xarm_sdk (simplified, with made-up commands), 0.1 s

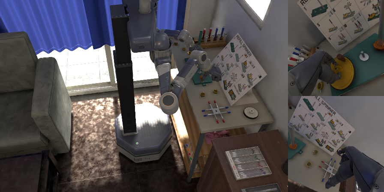R 382 -280 1021, 0 0 -100, 100 0 0, 72, tips 15 -12 123, 15 105 124, 6 44 74, -10 40 66, -22 39 59. L 431 105 853, 0 -2 -100, -100 0 0, 13, tips 15 -27 124, 15 -64 125, 7 -45 62, -10 -43 56, -22 -42 51. Base. Camera -152 -1248 2069, 9 65 -75, 99 -15 -2
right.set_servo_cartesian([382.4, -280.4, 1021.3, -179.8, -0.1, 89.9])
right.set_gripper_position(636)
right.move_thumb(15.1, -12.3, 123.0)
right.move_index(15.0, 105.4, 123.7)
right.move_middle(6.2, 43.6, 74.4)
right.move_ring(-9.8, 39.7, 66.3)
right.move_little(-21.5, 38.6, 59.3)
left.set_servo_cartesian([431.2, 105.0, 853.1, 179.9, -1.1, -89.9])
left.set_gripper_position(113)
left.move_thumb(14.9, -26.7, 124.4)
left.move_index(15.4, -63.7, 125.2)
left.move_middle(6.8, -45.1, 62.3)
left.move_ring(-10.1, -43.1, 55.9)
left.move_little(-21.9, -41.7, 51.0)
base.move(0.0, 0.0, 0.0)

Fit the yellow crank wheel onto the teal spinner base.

right.set_servo_cartesian([382.3, -280.5, 1021.3, -179.8, -0.1, 89.9])
right.set_gripper_position(637)
right.move_thumb(14.9, -12.0, 123.1)
right.move_index(15.4, 105.7, 124.2)
right.move_middle(6.2, 43.8, 74.4)
right.move_ring(-9.7, 40.3, 66.1)
right.move_little(-21.4, 38.6, 59.2)
left.set_servo_cartesian([431.0, 104.6, 849.3, 180.0, -1.0, -89.9])
left.set_gripper_position(0)
left.move_thumb(16.8, -45.9, 119.1)
left.move_index(18.3, -45.3, 118.9)
left.move_middle(6.8, -45.2, 62.3)
left.move_ring(-10.2, -43.3, 55.8)
left.move_little(-21.3, -40.9, 51.2)
